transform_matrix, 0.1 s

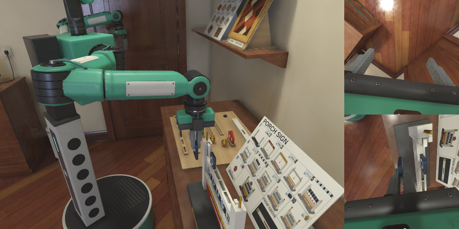R 91 -702 282, 1 0 -100, 82 -57 0, 7. L 476 376 433, 0 0 -100, 0 100 0, 110. Base. Camera -369 -1130 705, 58 68 -44, 74 -67 -5
right matrix: 0.570 0.822 0.005 0.091 0.822 -0.570 0.001 -0.702 0.004 0.004 -1.000 0.282; gripper: 0.007
left matrix: -1.000 0.000 -0.002 0.476 0.000 1.000 -0.001 0.376 0.002 -0.001 -1.000 0.433; gripper: 0.110
base: 0.000 0.000 0.000

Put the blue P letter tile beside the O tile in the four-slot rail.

right matrix: 0.570 0.822 0.002 0.087 0.822 -0.570 -0.004 -0.750 -0.002 0.004 -1.000 0.284; gripper: 0.000
left matrix: -1.000 0.000 -0.002 0.477 0.000 1.000 0.000 0.376 0.002 0.000 -1.000 0.434
